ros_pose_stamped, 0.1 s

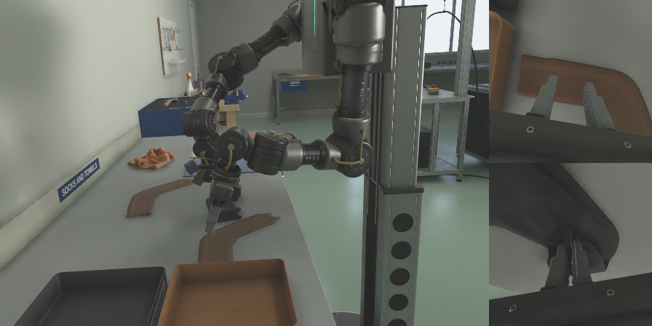R 423 -72 851, -14 -36 -92, 94 -35 -1, 6. L 431 304 915, 34 1 -94, 3 -100 0, 35. Base. Camera 338 1214 1321, 0 -96 -27, -100 1 -5
right_pose: {position: {x: 0.4234, y: -0.0720, z: 0.8512}, orientation: {x: 0.806, y: 0.559, z: -0.163, w: 0.109}}
right_gripper: {position: 0.0062}
left_pose: {position: {x: 0.4311, y: 0.3042, z: 0.9154}, orientation: {x: -0.985, y: -0.014, z: -0.170, w: 0.004}}
left_gripper: {position: 0.0345}
base: {forward: 0.0000, left: 0.0000, turn_left: 0.000}

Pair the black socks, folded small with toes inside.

right_pose: {position: {x: 0.4234, y: -0.0730, z: 0.8521}, orientation: {x: 0.804, y: 0.563, z: -0.156, w: 0.109}}
right_gripper: {position: 0.0302}
left_pose: {position: {x: 0.4312, y: 0.3040, z: 0.9153}, orientation: {x: -0.985, y: -0.014, z: -0.170, w: 0.004}}
